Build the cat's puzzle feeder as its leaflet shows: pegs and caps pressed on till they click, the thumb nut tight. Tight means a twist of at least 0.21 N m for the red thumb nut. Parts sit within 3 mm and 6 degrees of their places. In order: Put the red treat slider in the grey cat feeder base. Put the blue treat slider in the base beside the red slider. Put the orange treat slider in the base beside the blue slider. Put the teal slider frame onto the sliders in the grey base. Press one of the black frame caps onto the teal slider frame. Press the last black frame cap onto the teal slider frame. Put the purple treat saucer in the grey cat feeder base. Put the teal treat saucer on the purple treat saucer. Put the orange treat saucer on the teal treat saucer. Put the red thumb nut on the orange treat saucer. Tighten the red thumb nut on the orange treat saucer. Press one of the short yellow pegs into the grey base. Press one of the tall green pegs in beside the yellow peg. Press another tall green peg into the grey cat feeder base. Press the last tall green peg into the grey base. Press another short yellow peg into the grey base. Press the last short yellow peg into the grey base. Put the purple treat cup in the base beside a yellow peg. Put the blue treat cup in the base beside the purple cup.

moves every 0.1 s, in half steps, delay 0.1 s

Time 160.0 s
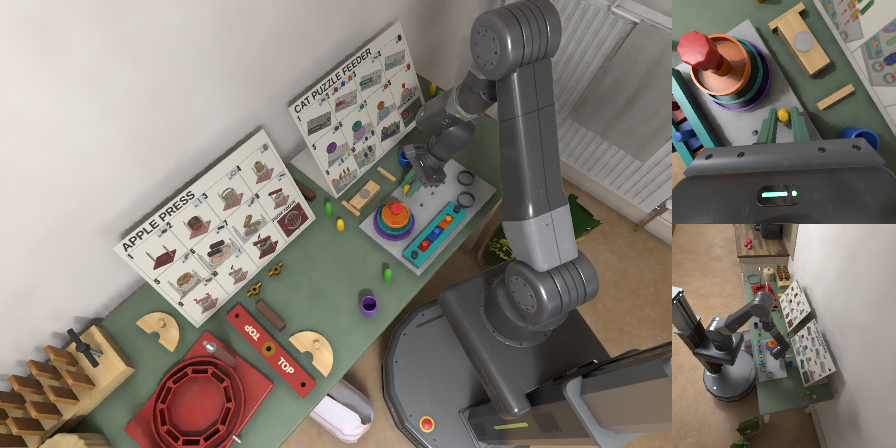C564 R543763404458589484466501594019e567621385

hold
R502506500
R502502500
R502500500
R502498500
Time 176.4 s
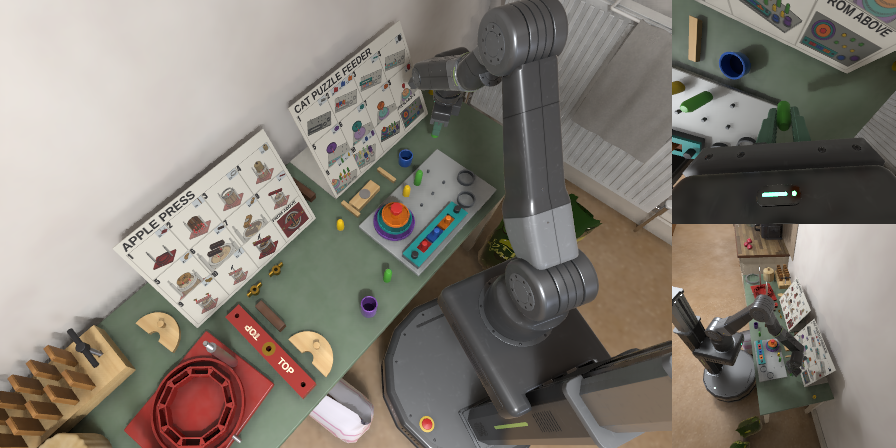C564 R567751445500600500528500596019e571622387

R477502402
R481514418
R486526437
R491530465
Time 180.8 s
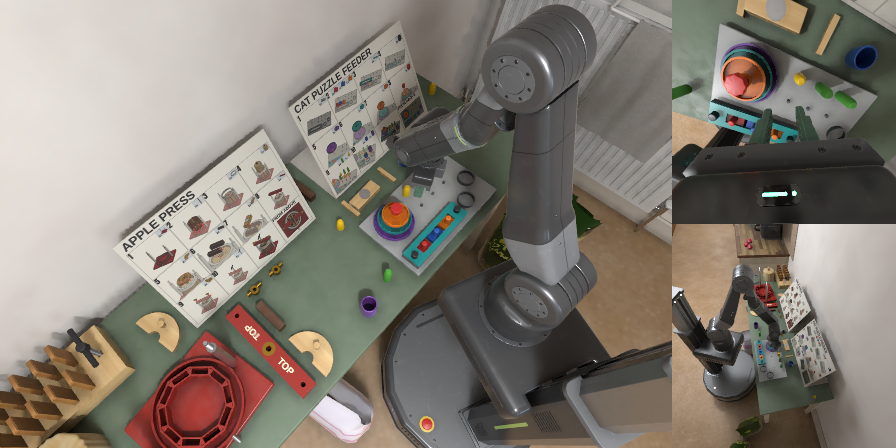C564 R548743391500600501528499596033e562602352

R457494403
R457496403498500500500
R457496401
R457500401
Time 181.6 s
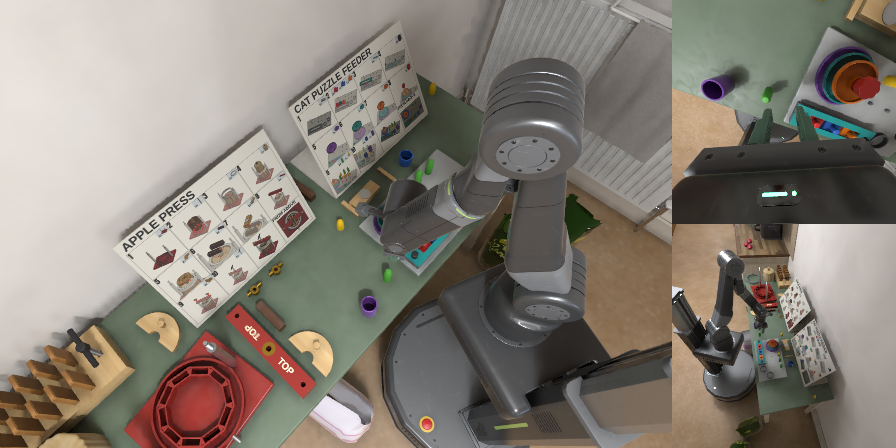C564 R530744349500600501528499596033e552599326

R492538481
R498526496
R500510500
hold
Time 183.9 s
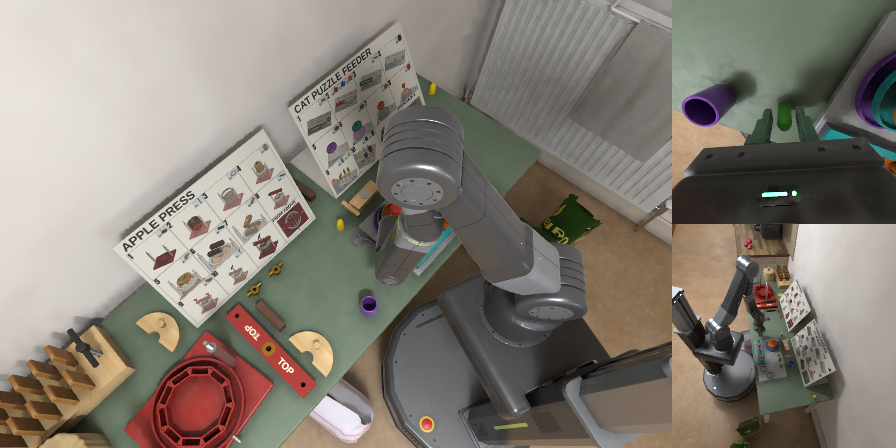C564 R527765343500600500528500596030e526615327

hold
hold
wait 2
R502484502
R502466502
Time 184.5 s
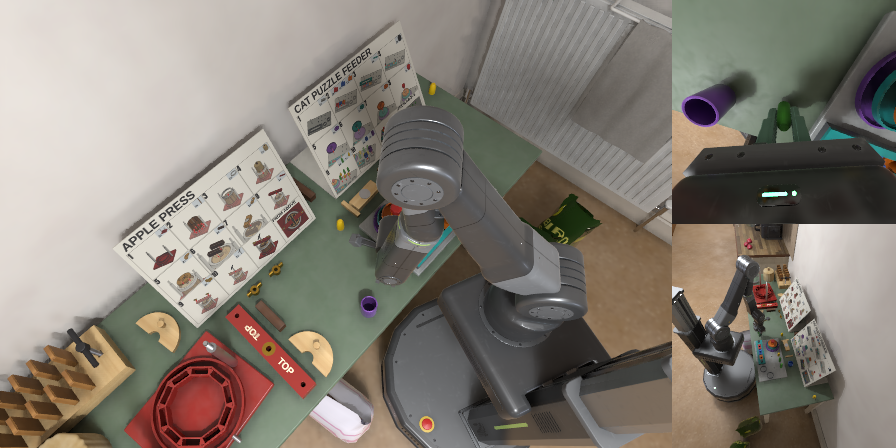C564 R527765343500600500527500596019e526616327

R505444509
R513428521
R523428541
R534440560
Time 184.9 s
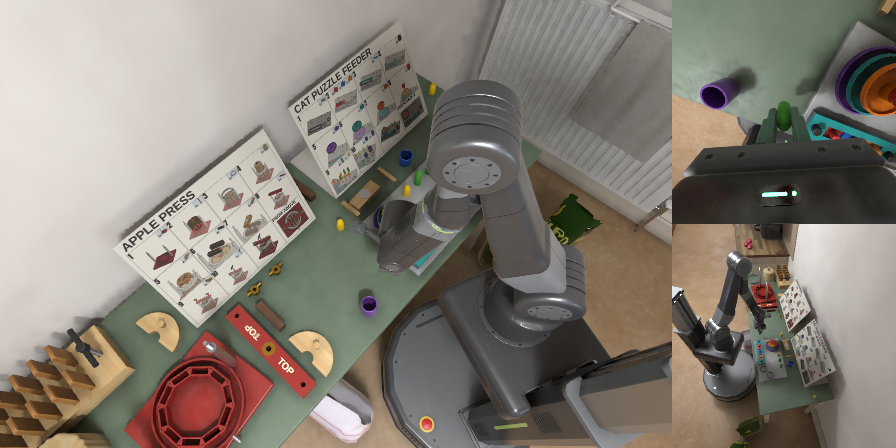C564 R529752346500600500528500596019e540605326

R540460576
R543478585
R546492589
R548500589
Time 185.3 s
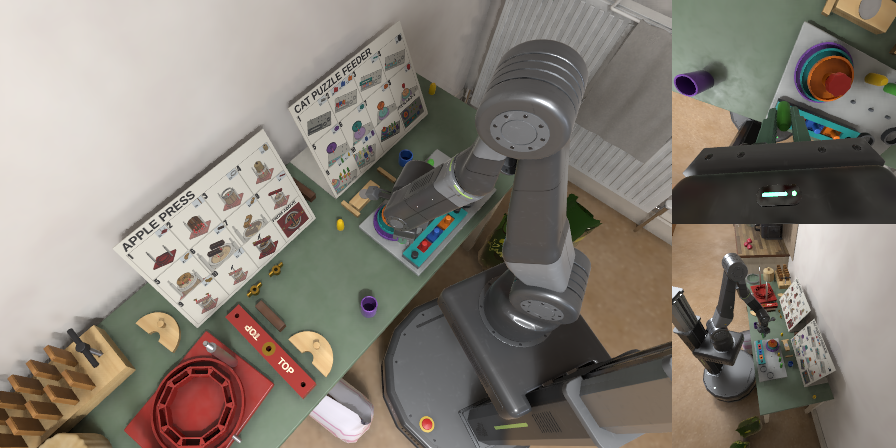C564 R538744363499600499528501596019e555599334

R548506589
R548512589
R545520587
R542532579
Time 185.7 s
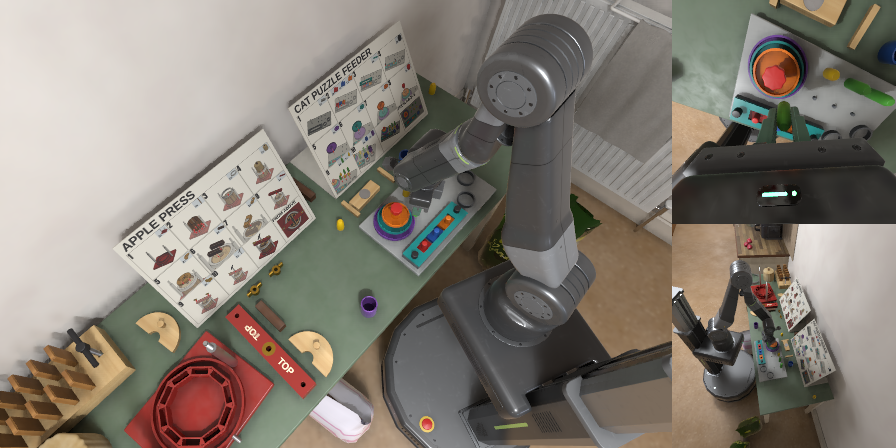C564 R548746383499600499528501596019e559601347

R532542560
R521548540
R510544519
R505532505
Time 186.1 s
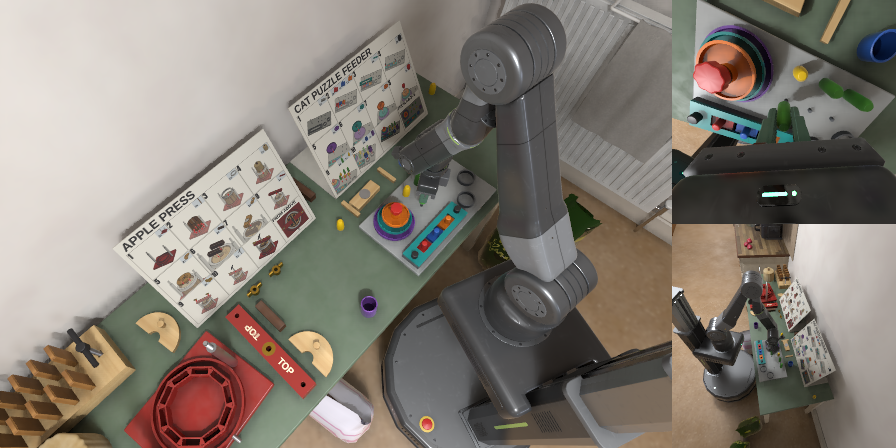C564 R554755395500600499528501596019e558608362

R502514500
hold
R500500498
R500500498
hold
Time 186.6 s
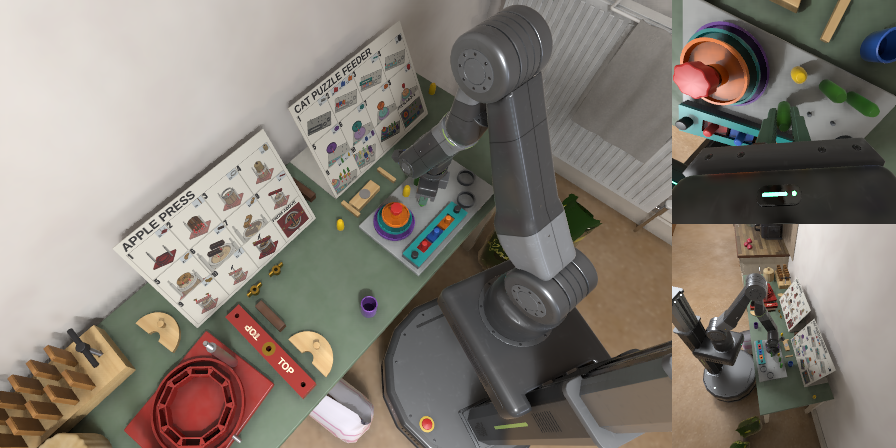C564 R554758395500600500527500596019e556611366

hold
hold
R502498498
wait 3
R500502498
R500506498
R502506498
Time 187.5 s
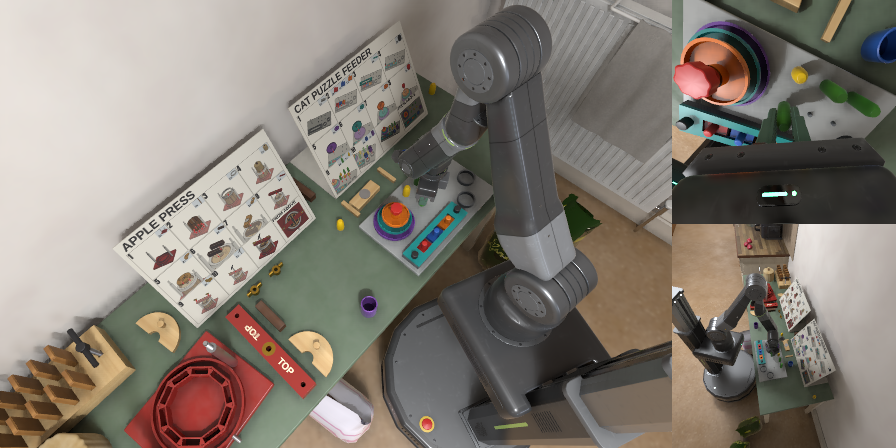C564 R554758395500600500528500596019e555611366

R502508500
R502510500
R500514498
R500514498
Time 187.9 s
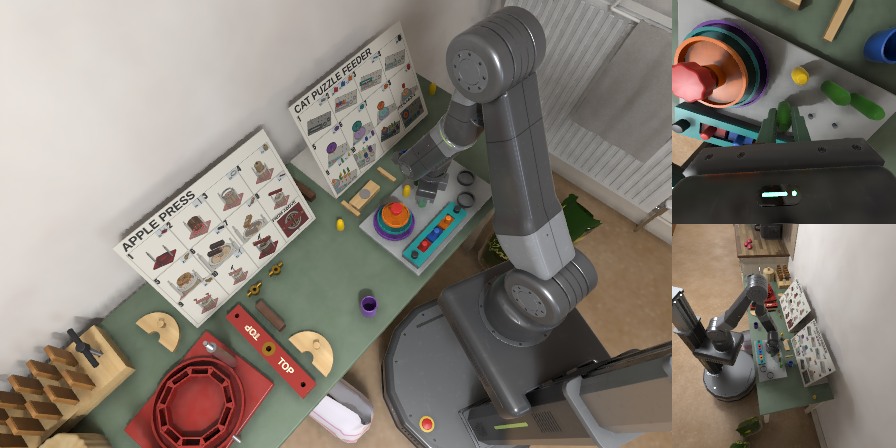C564 R554760395500600500528500596019e554613368

R500516498
hold
R500510498
R500506498
R500502498
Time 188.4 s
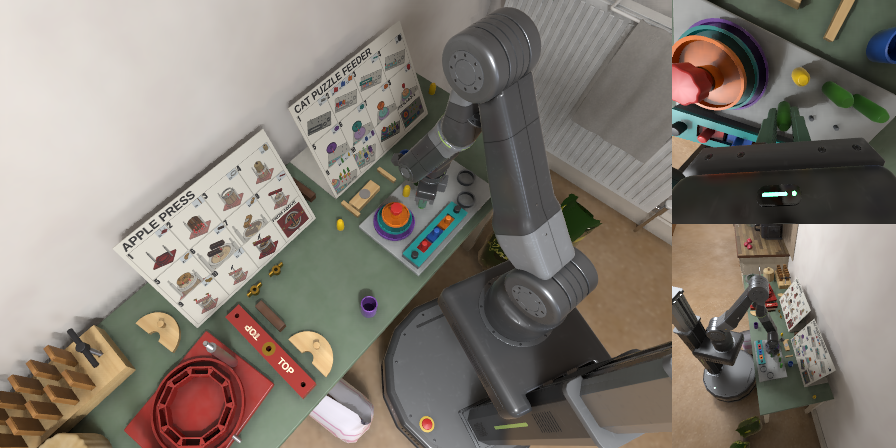C564 R554761395500600500528500596019e553614369

R500500498
R500498498
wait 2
R500498498500500500515
R500498498500500500511
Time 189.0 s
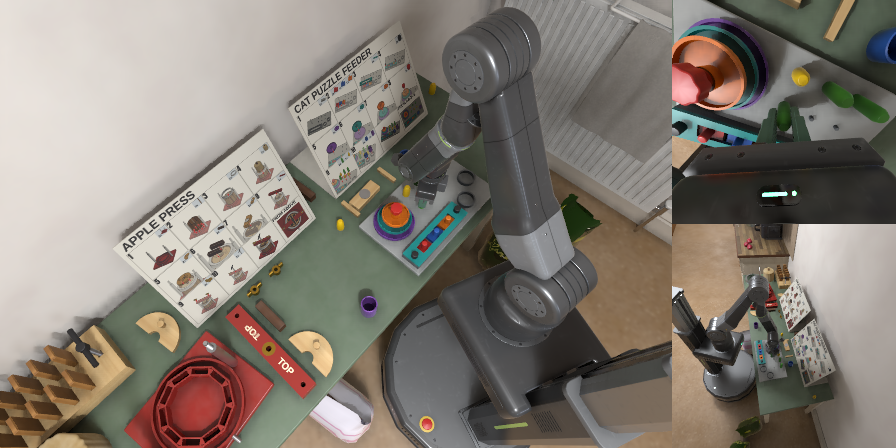C564 R554761395500600500528500596019e553614368

hold
hold
R502498498
hold
R502490500
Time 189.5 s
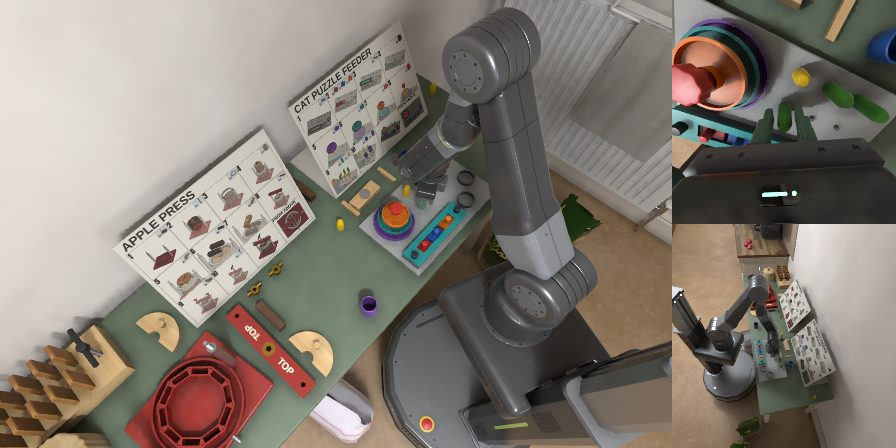C564 R554761395500600500528500596030e553614368

R502474500
R500454498
R496436497
R479432493500500500503
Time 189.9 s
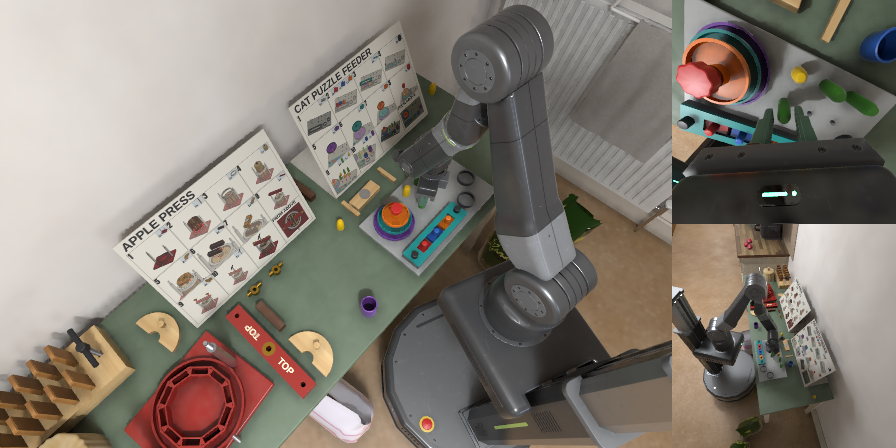C564 R554756395500600500528500596030e557610364

R450442488
R425458481
R408472477
R400478476
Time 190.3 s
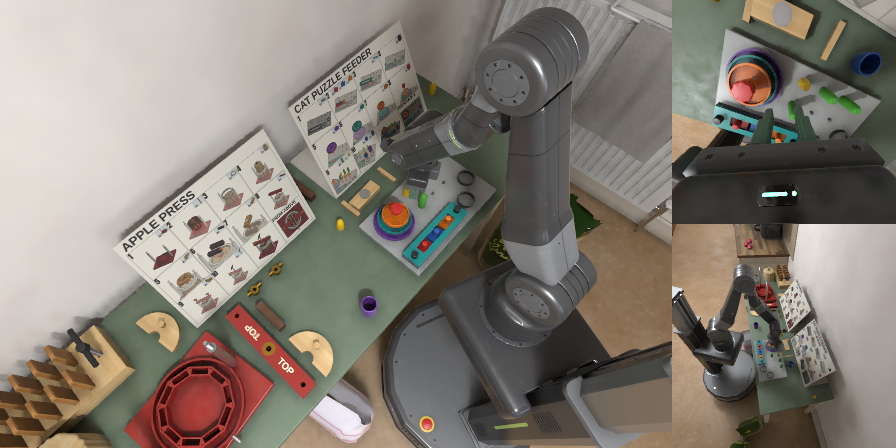C564 R544743392500600500528500596031e559603352

R398482475
R400486474
R398492475
R400508476
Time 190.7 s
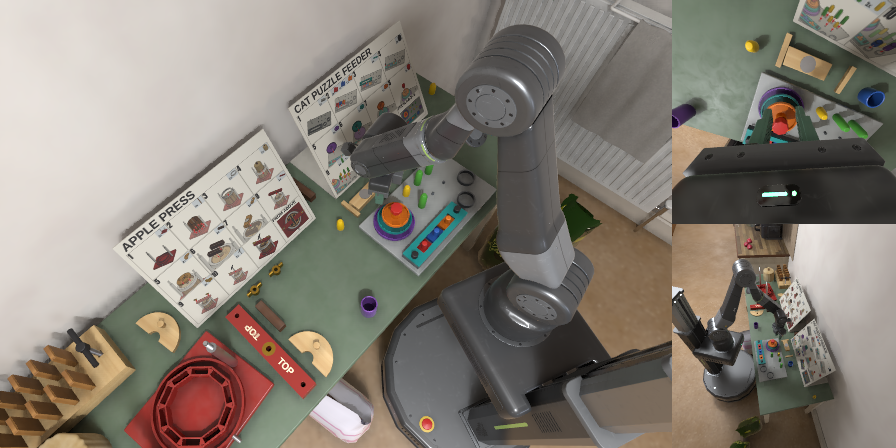C564 R521739387501600500528500596033e551603345

R408526477
R427544481
R452558488
R475556493
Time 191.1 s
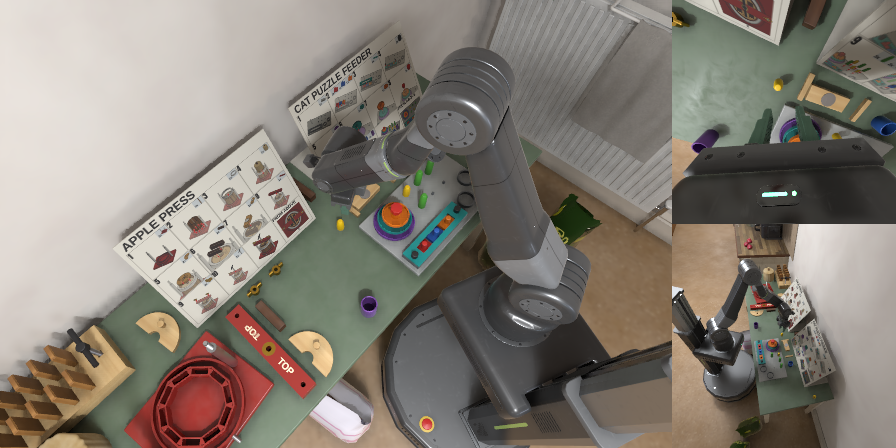C564 R501744382501600500528500596033e538610344

R492542497
R500524498
hold
R502500500
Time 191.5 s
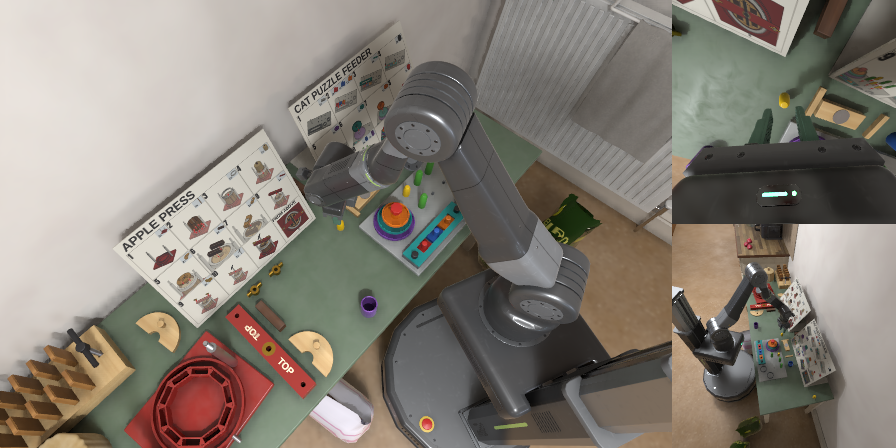C564 R497754381501600500528500596033e531617346

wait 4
R504498499
hold
hold
hold
R504506499
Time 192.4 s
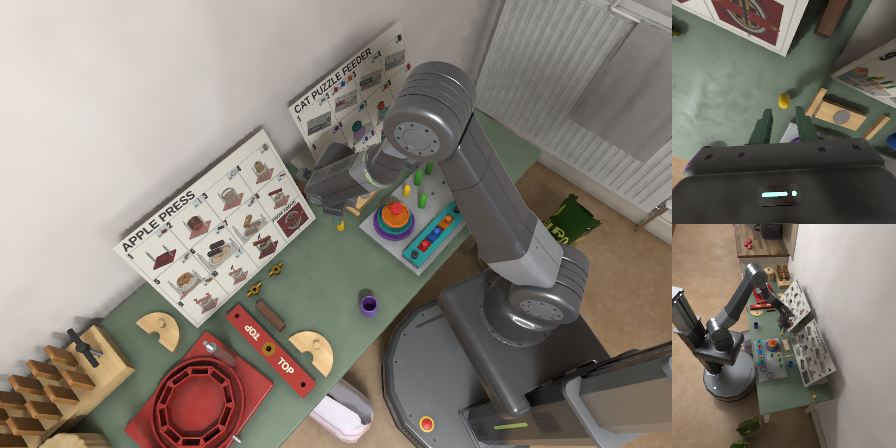C564 R497754381500600500528500596033e531617346

R504516499
R502528500
R502538500
R502540500500500502500
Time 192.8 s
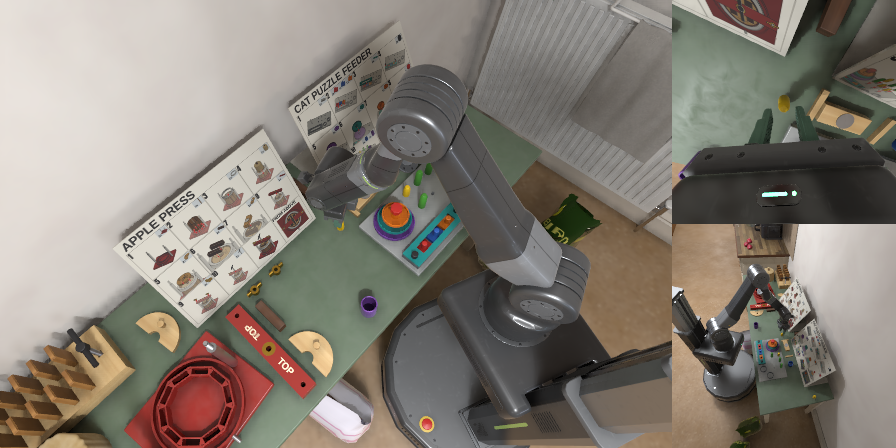C564 R498759381500600500528500596033e529619347

R502536500
R504528499
R502520500500500500467
R502512498
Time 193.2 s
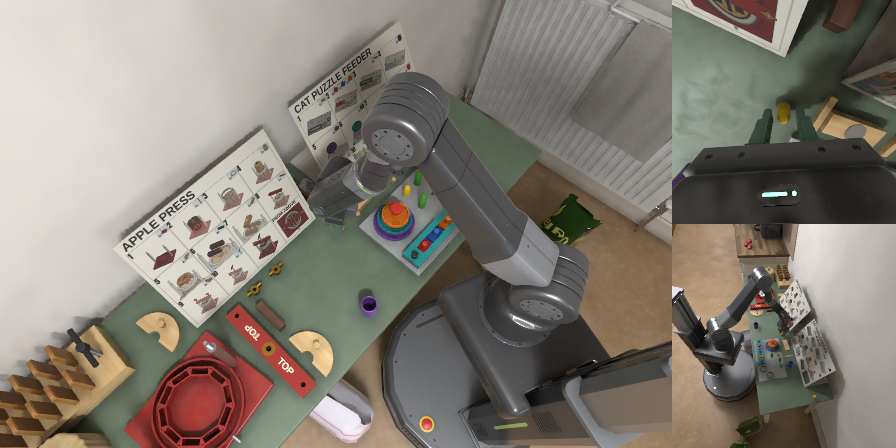C564 R498767381500600500528500596033e524624350

R502506498
hold
hold
hold
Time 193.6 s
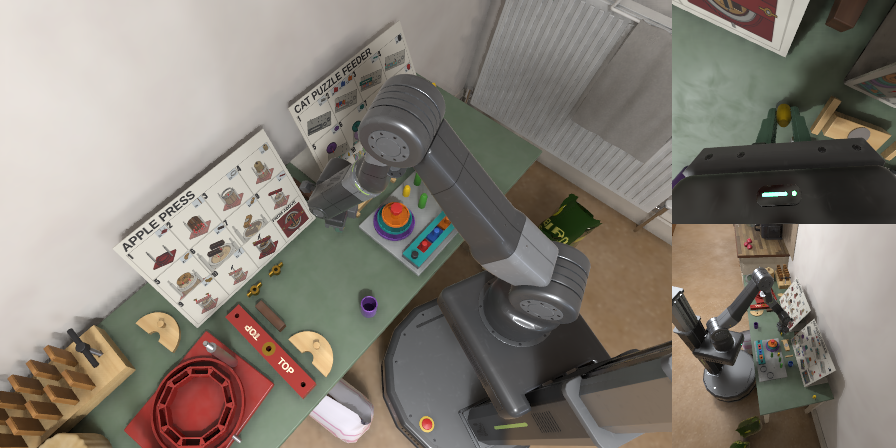C564 R498768381500600500527500596020e523626350

hold
R502482500
R504462501
R515440504
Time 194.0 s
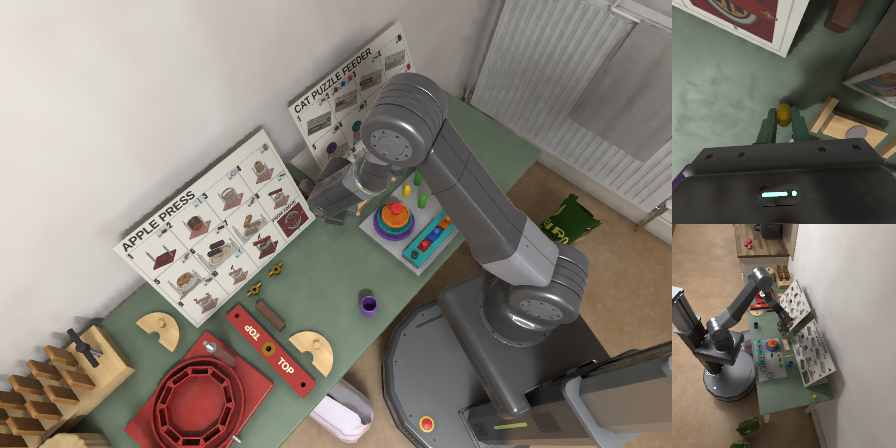C564 R498766381500600500527500596019e524625350

R527424509
R550424516
R571436521
R586454527
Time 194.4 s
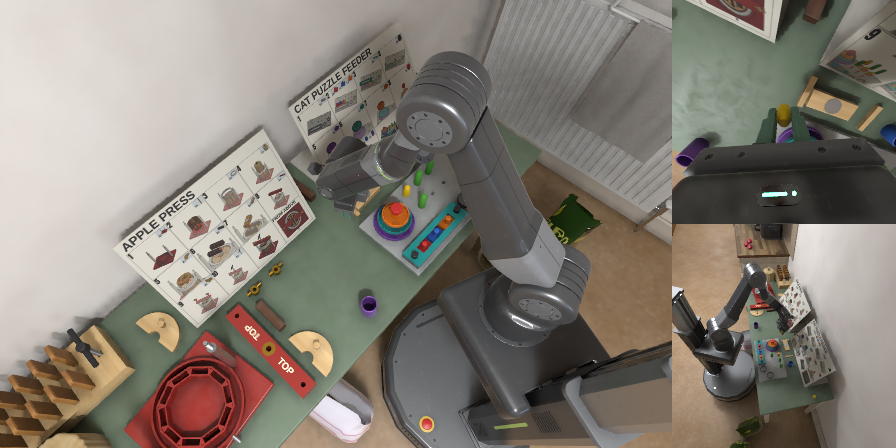C564 R506751384500600500528500596019e535614348

R595468530
R597480532
R597488532
R599492532
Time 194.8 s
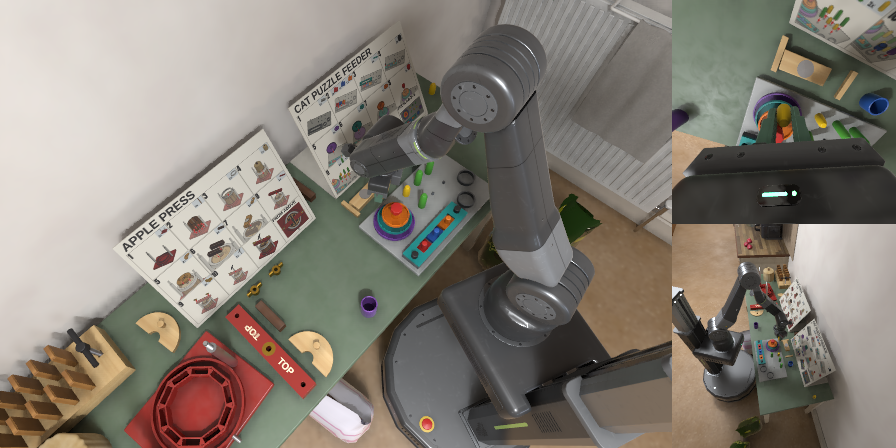C564 R526744391499600499528501596019e549606350

R599496534
R597504534
R597512532
R590528529
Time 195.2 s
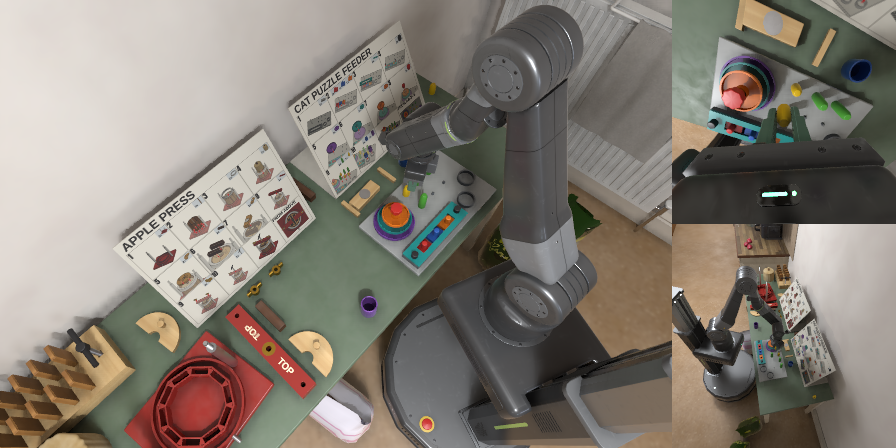C564 R548744398499600499528501596019e560604356

R580544524
R553556519
R530560510
R512548502
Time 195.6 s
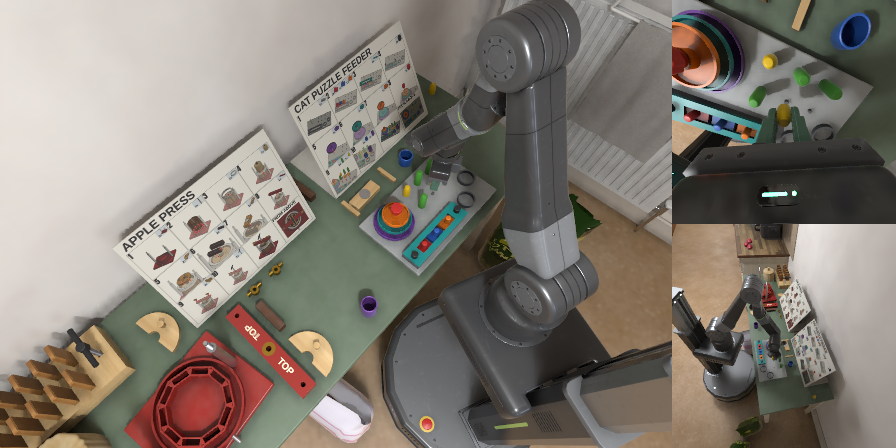C564 R562755404500600499528501596019e564609368

R504532499
R500516498
R500504498
hold
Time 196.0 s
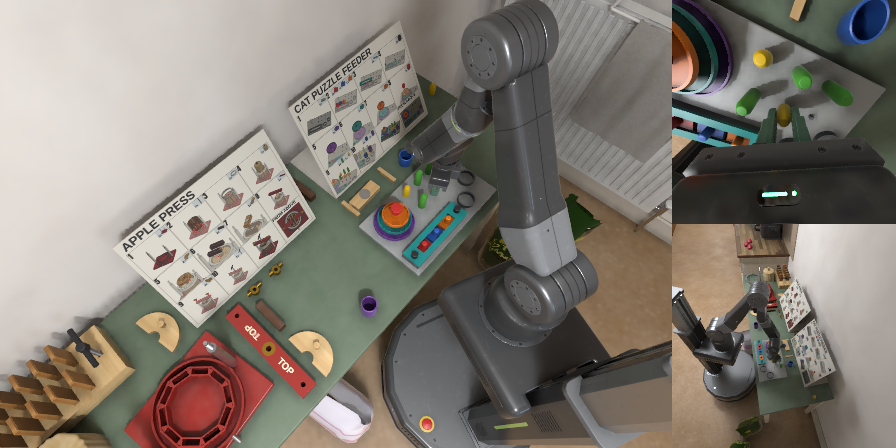C564 R563761404500600500527500596019e561615375

hold
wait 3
R498500498
hold
hold
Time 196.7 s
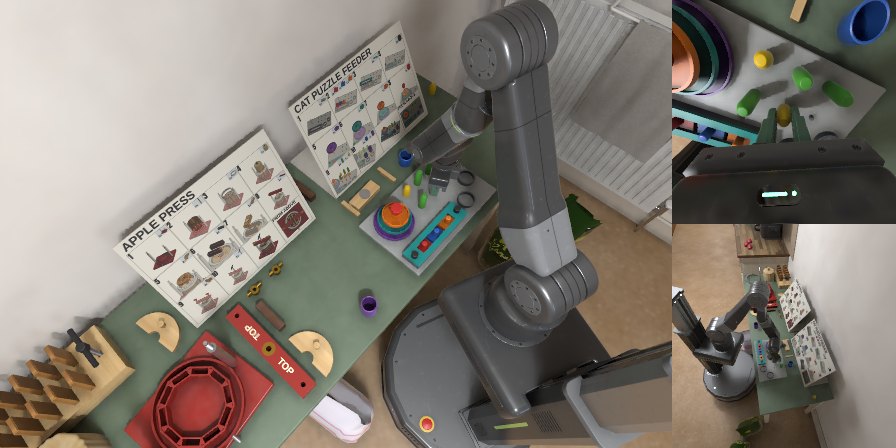C564 R563761404500600500528500596019e561615375

hold
R502500498
R502502498
R502506500
R500508500
R500510498
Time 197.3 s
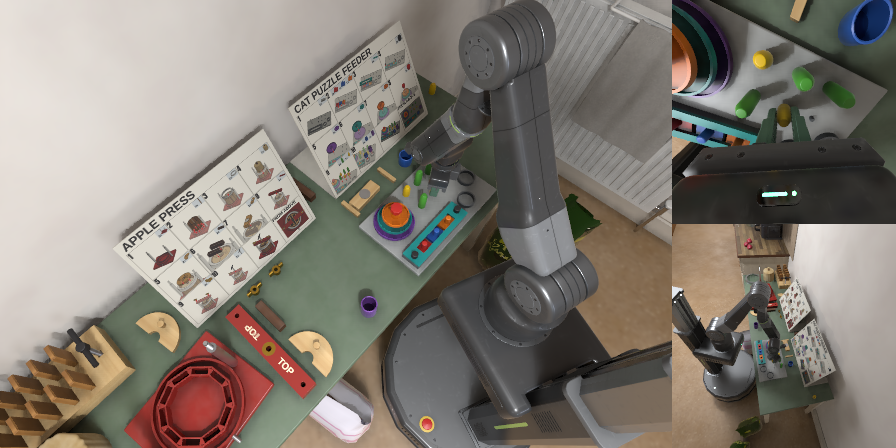C564 R563762404500600500528500596019e560615375

R500514498
R500514498
R500516498
hold
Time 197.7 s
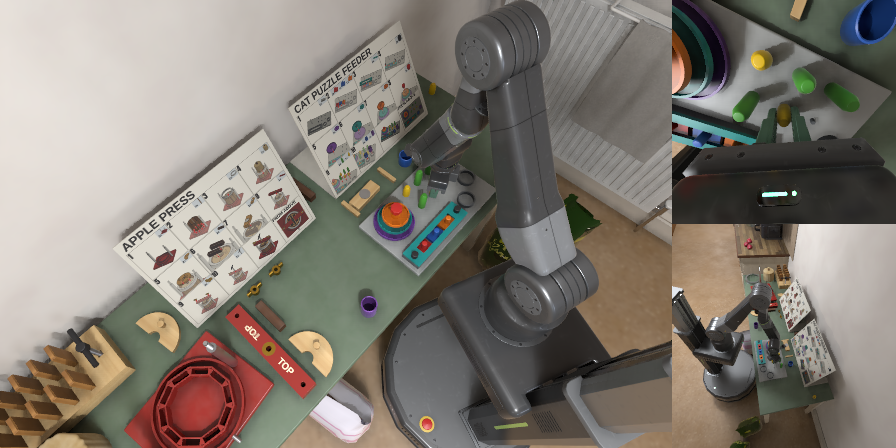C564 R563764404500600500527500596019e559617377

hold
R500506498
R500502498
R500500498
R500498498
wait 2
R500498498500500500514
R500498498500498500511
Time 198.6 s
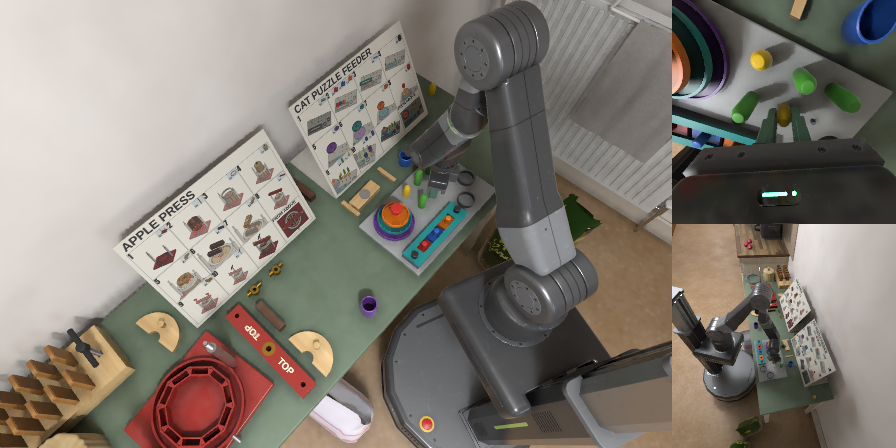C564 R563764404500600500527500596019e559617377

hold
hold
R502490498
R502474498
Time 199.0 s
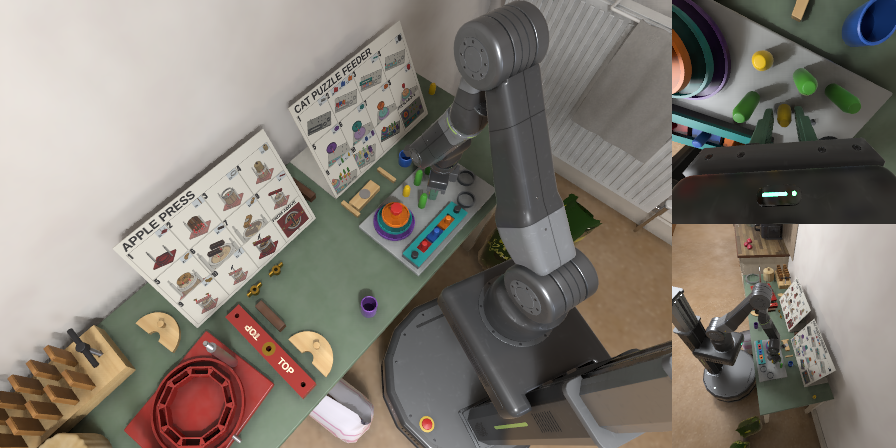C564 R563764404500600500527500596030e559617377

R502456502
R503444506
R503446526
R507458556500500502500
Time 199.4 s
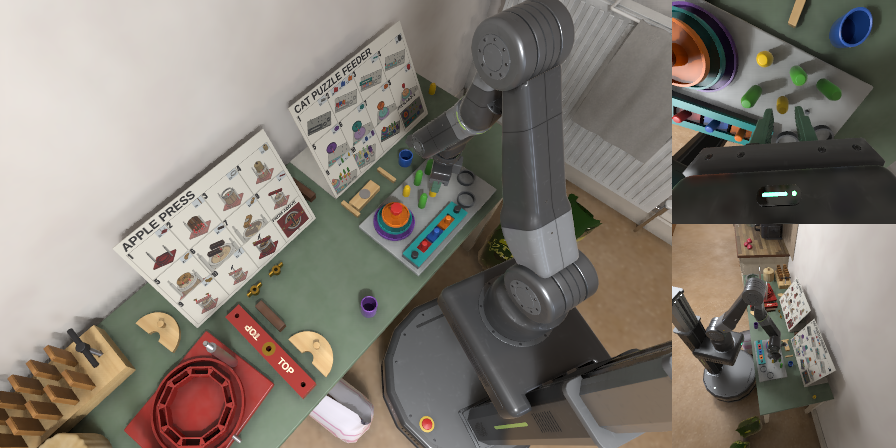C564 R563754405500600500527500596030e563611370

R510474581501498504500
R512488595501498506500
R511498599503496506500
R511500601503496506500
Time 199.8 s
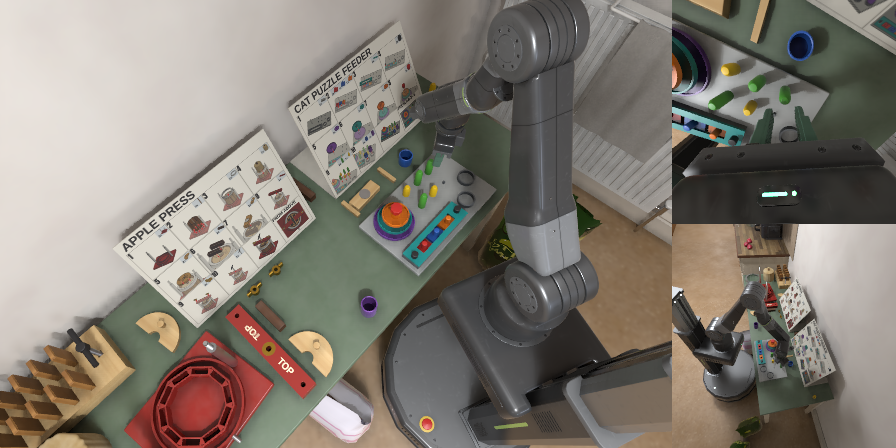C564 R565749424496600500525501597030e569611374

R511498601503496506500
R513498601503496508500
R513498599503496508500
R511498599503498506500
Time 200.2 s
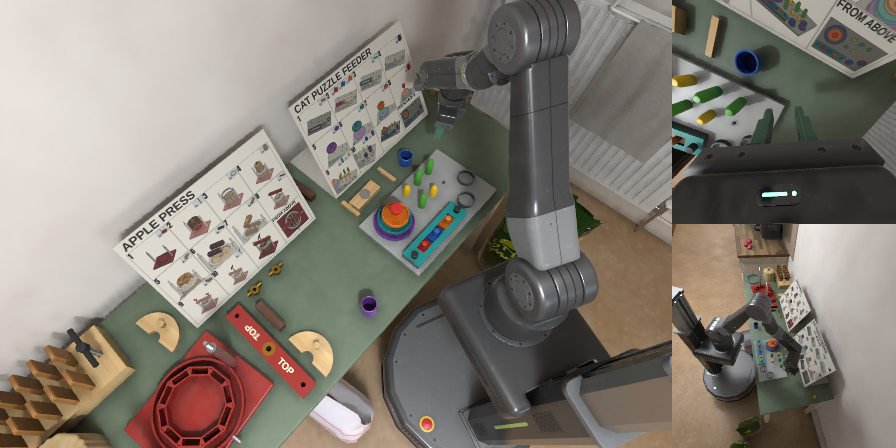C564 R567749447491600501522501598030e573618385

R511498599503498506500
R511498601503496508500
R513498601503496508500
R511498599503496506500
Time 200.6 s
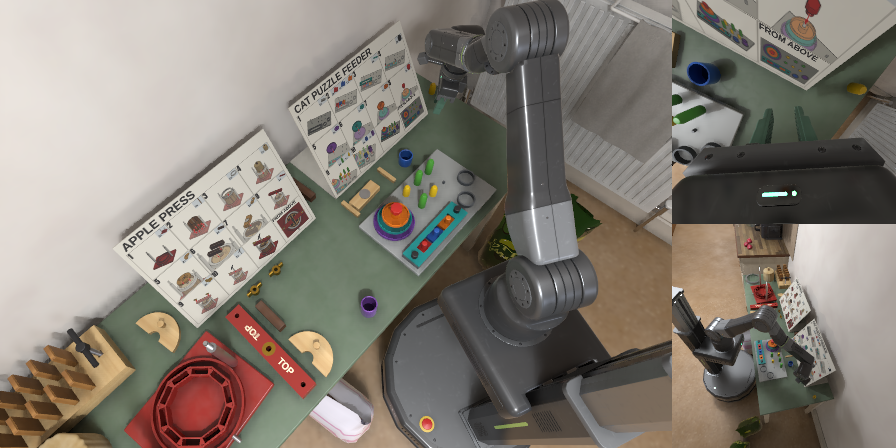C564 R570749469486599502519501598030e577629396

R511500599503496506500
R511500599503496508500
R512504591
R508512576502498504500
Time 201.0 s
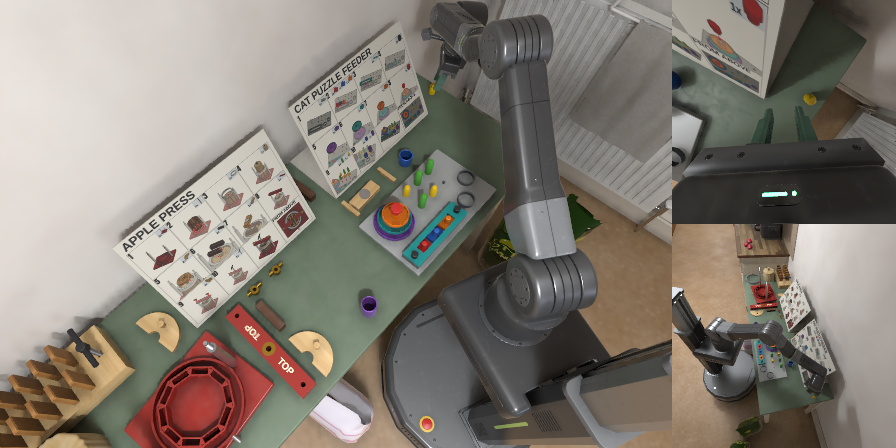C564 R572749492482598503516500599030e580644407

R505518552
R503522526
R501518510
hold
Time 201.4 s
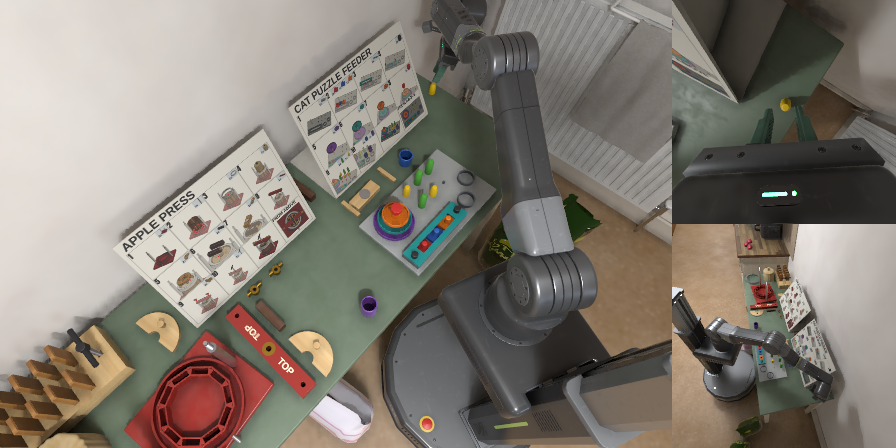C564 R573754502480598503516500599030e581659414

hold
hold
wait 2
R498498496
hold
